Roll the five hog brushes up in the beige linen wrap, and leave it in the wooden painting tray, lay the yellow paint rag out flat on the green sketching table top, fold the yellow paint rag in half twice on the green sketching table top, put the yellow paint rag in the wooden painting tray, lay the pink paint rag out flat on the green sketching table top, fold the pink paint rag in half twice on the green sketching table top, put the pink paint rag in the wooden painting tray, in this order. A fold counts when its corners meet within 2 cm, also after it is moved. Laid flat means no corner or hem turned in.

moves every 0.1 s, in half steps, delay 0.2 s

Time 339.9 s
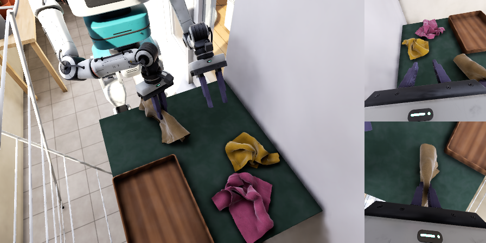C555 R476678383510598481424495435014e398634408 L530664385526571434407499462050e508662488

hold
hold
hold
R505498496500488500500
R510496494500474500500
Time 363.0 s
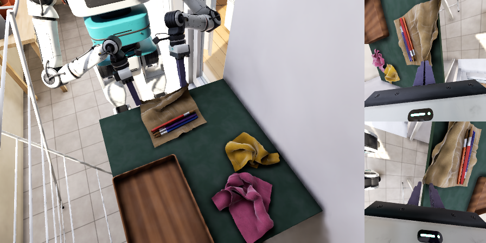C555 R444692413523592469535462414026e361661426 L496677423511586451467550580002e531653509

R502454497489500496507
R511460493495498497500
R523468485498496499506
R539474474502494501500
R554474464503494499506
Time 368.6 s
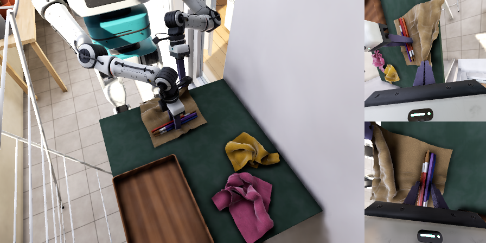C555 R487694385505600502549499413039e416628416 L496677423511586451467550580002e531653509

R500500500
hold
hold
hold
hold
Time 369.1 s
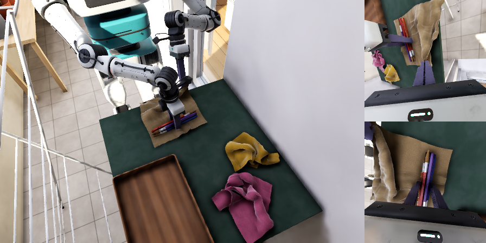C555 R487694385505600502549499413038e416627415 L496677423511586451467550580002e531653509

hold
R500498500
R499498502e494496494
R499496502
R499496502500500500497
R497498505
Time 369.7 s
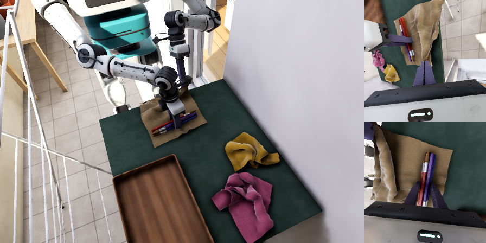C555 R487694385505600502549499413037e415627415 L496677423511586451467550580002e531653509

R496500511
R493500516
R493500519
R492502521
R492502521
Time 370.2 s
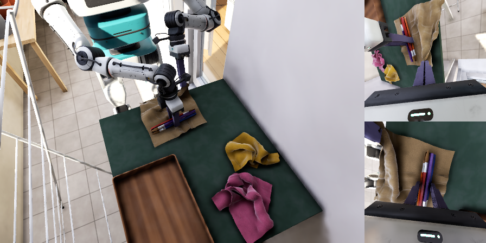C555 R486693388505600502549499413036e413629414 L496677423511586451467550580002e531652509

R494502518
R496502511
R496504507
R498504503
R498504503
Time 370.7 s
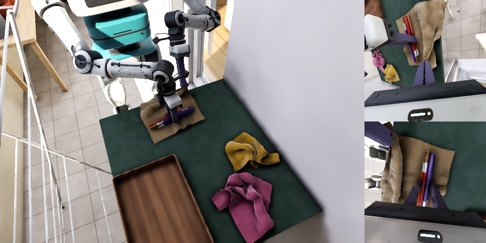C555 R484693392505600502549499413036e410633415 L496677423511586451467550580002e531652509

R499506502
hold
hold
hold
hold
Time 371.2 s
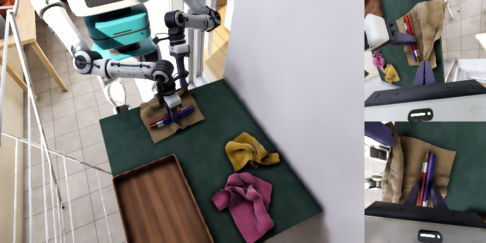C555 R484694393505600502549499413037e409634415 L496677423511586451467550580002e531652509

L498506508507500504500
L494512518514502508500
L494514522515502509500e496504500
L493516524515500509500
L492516525515500509500
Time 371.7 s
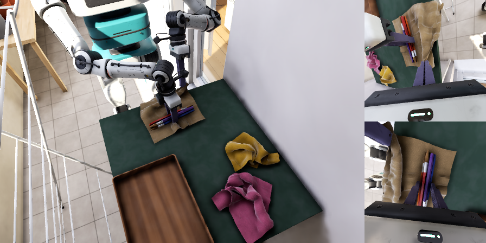C555 R484694393505600502549499413037e410634415 L496679426507590456466543583002e531652509

L492518525515502509500
L493522524515502509500
L492524525515500509500e510492506
L492526525515500509500e519484507
L493528524517502510500e515490506
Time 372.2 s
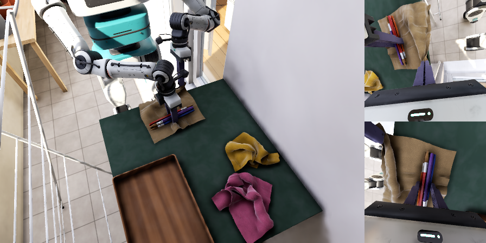C555 R484694393505600502549499413037e410634415 L493684433499595469463528589002e530653510

L494522518516502512500e505496499
L495516513514500508510e509492493
L496508507509500505500
hold
hold
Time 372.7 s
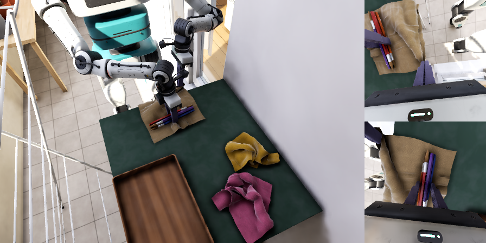C555 R484694393505600502549499413037e410634415 L492690438491598483462512592002e533650510

R500502500500500500503 L500500500500500500512
hold
R500502500500500500507 L501498498498500499503
L505486496491500495500
R501500498500500500504 L507474492486500492503
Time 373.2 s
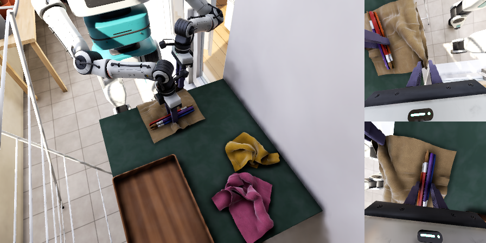C555 R484694393505600502549499413037e410634415 L491690438490598484462511592024e533650510

L510466492483498490500
R501496498 L513464487483498490500
R500490500 L516472481490498494500
R500482500 L520482475498498496500
R500472500 L526488464499496497500
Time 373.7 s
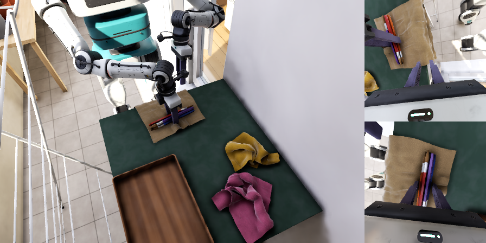C555 R484694393505600502549499413048e410634415 L494682435498596470463527589030e535648511

R500466500500500500503 L528490456501496498503
R500468500 L532492449501496498500
R499474497 L534492443499496497504
R494480487499500497497 L531494444499496497500
R487488476499500495500 L528498445499496497500
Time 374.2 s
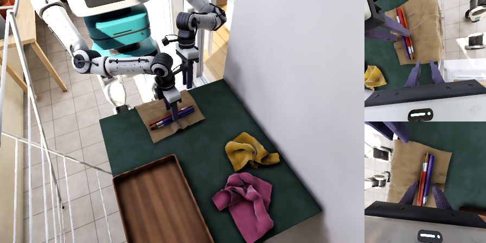C555 R484687393505600502549499413051e410632413 L501679425500596471460527588030e536647503

R476494458 L523502446506496501500
R470494445500500496497 L519506448511496504500
R469494439499500495500 L519512448516496505500
R469498442499500495497 L520518447516496505500
R475502448502500497500 L521520445513496505500
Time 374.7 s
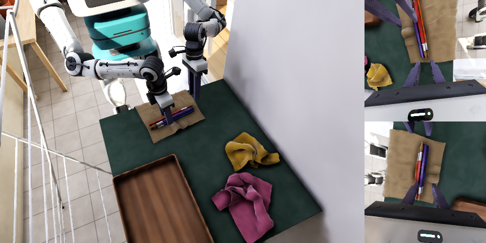C555 R478683382509600501549496413045e405631409 L508679409500597477457521588034e534645490

R479510453505500499497 L520522447513496505500
R482514457505500499500 L518522450515496506500
R482518457505500499497 L516522454516496505500
R485518463505500499500 L515520460514496504500
R489514472504500500500 L512516468513496505500
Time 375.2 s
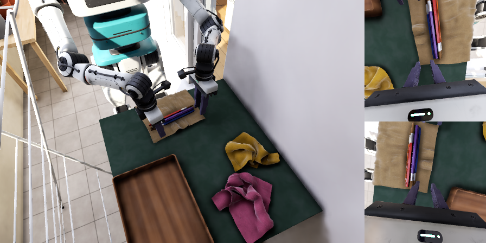C555 R472685369512599505549498413036e400628405 L514685395495600493453504588034e528640473

R493508484 L507508484
R499502495
hold
R502500501500500500497
hold
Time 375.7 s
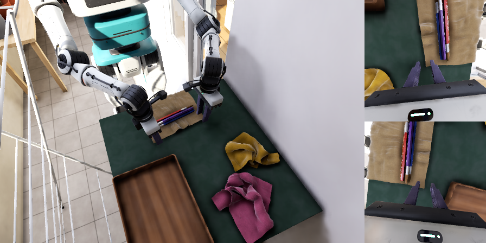C555 R470688364512599507549501413036e402625404 L516688389492600500451496587034e523634463

R500500500
hold
hold
R500508500 L500506500
R500514500 L500514500
R500520500 L498520499
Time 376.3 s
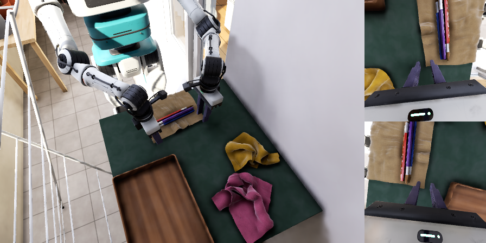C555 R470688364512599508549501413033e402625404 L516688389492600500451496587034e524635463

R500522500 L498522499
R499522502 L500522500
R499518502 L500520500
R500514500 L500514500
R500510500500500500496 L500510500501500498496
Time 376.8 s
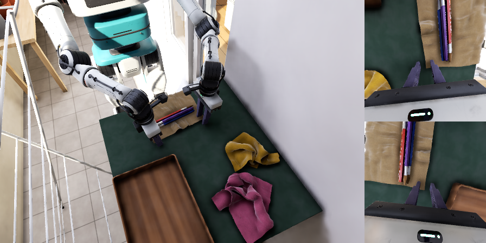C555 R470693364512599508549501413033e403626405 L516693389492600500451496587034e523636464

R499506502
R498506503500500500494 L499504502500500500494
R497506505 L500504504500498500495
R496506507 L499504506500498500493
R496506507500500500494 L497504505
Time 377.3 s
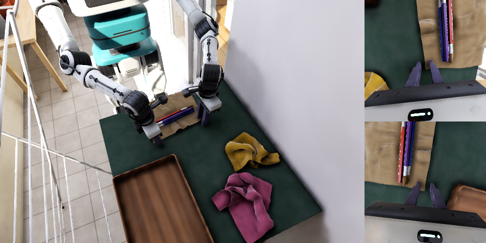C555 R470694364512599507549501413033e403627406 L515695389493600500451496587028e522637464

R493506508 L496504507502500501496
R494506506500500500495 L498504508
R495506504 L499504506500500500495
R495506504502500501496 L499504506
hold
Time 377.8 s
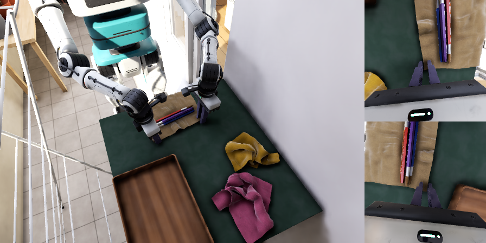C555 R469694366512599507549500413016e400629406 L515695391493600500451496587017e523637465

hold
R499506502500500500496 L499504502502500501496
hold
R498506499500500500497 L500504500500500500497
hold
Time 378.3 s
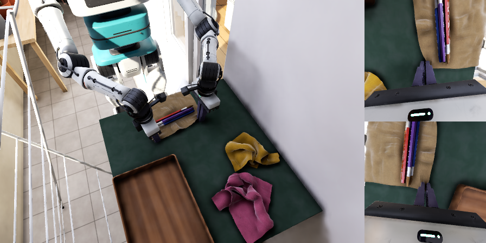C555 R468694367512599507549500413005e400630406 L514695391493600500451496587005e523638465

hold
hold
hold
R498506499502500501504 L500504500500500500504
hold
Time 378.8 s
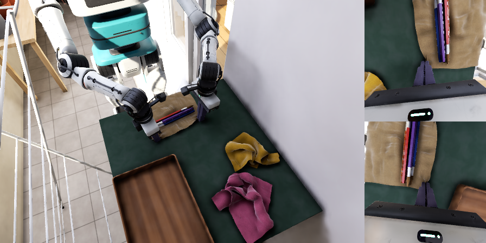C555 R468694367512599507549500413002e399630406 L514695391493600500451496587002e523638465

hold
hold
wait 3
R500500496497502498500 L502498497496502500500
R501496494492502498500 L505494491492502498500
R503492490490502497500 L507490488490502497500
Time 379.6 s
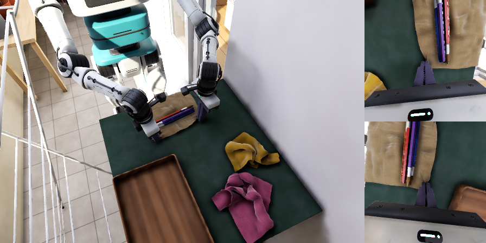C555 R469694367512599508549501413002e400630406 L514695391493600500451497587002e523638465

R504492489490502497500 L508490486490502497500
R503496488491504495500 L509496485493502496500
R504498486493504496500 L507500484495502497500
R505500484493504496500 L507500481495504497500
R506500482492504498500 L511500478493504496500
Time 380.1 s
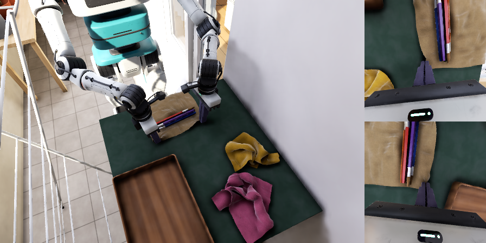C555 R469693364515599500547492412002e396632405 L516693388496600493453504588002e524638467

R506500482492504498500 L512500477494504494500
R506500482493502496500 L510500476496504495500
R506500482493502496500 L507498476495504497500
R504500481493504496500 L509500477493502496500
R506500482493504496500 L510500476493502496500
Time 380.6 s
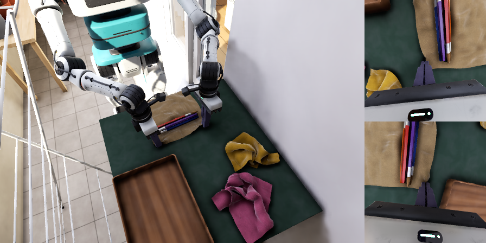C555 R471693359519598492544484411002e395633405 L519693382499599488456510589002e523637464

R506500482495504497500 L509500477495504497500
R505502484497504498500 L509500477496504495500
R506500482495504497500 L510500476496502495500
R506500482494502499500 L508500475493502496500
R505500484494502499500 L509500477493504496500
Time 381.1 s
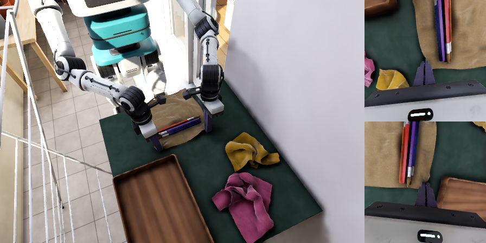C555 R472693354521597487540479411002e396633405 L521693375502599483459516590002e522635462

R505500487495504497500 L508500482496504495500
R504500489495504497500 L506500485496502495500
L502500492497502498500
hold
L500500500
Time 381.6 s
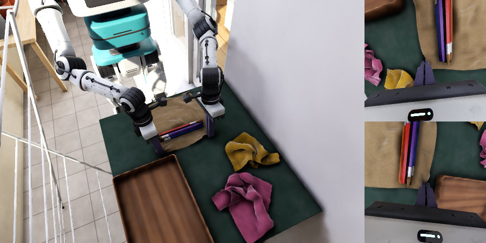C555 R473693351523596481537474411002e396632405 L523693370505598479462522590002e520633459

hold
hold
R499492502499500502500 L499492502498500499500
R498484503496502502500 L500484504495500497500
R497480505495502504500 L503482507493500496500
R496480507496502507500 L502482508494500499500
